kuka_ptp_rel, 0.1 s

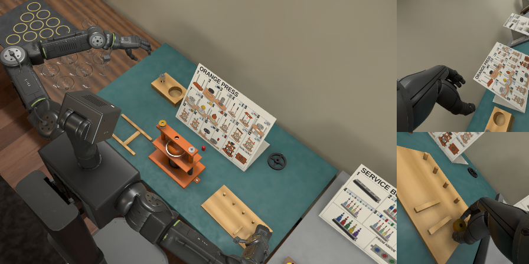R joints 48 82 -98 89 118 -4 -38, 422 -462 26, 0 0 -100, 96 27 0, 19, tips 13 17 104, 13 61 105, 6 37 63, -9 34 55, -18 33 50. L joints 119 83 -117 109 113 -28 -22, 560 312 377, 35 -25 -90, -74 52 -43, 48, tips 12 -9 105, 17 -70 106, 3 -70 106, -11 -70 102, -23 -72 92. Torso joints 800. Base. Camera -141 -567 1622, 41 32 -85, 68 -73 5

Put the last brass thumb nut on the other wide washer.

R: GRIP(12.6)
R: SET_thumb({thumb_x 0.1, thumb_y 1.5, thumb_z 0.0})
R: SET_index({index_x 0.0, index_y -2.2, index_z 0.0})
